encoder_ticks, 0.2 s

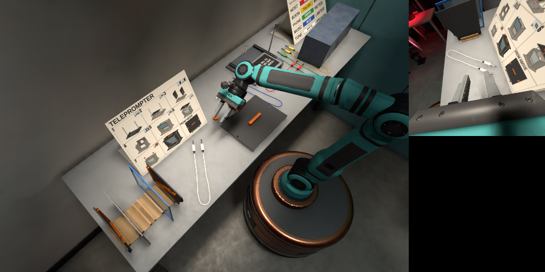R joints 4 -15 122 53 75 83, 517 142 168, 13 76 -63, 98 -20 -4, 32. Base. Camera 216 742 1058, 29 -46 -84, -85 -53 0
2091,1876,3434,2648,2902,2996,32,0,0,2048

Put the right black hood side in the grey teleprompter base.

2006,1898,3389,2580,2897,2975,32,0,0,2048
